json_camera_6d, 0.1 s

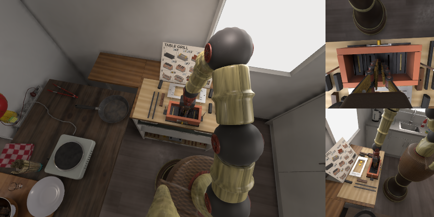R 151 20 1037, 0 41 91, -98 -18 8, 8. Base. Camera 1044, 0 -41 -91
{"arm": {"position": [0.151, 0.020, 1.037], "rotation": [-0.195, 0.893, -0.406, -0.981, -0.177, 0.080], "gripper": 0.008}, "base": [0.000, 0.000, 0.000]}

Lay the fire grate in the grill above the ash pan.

{"arm": {"position": [0.152, 0.020, 1.038], "rotation": [-0.195, 0.893, -0.405, -0.981, -0.178, 0.080], "gripper": 0.023}, "base": [0.000, 0.000, 0.000]}
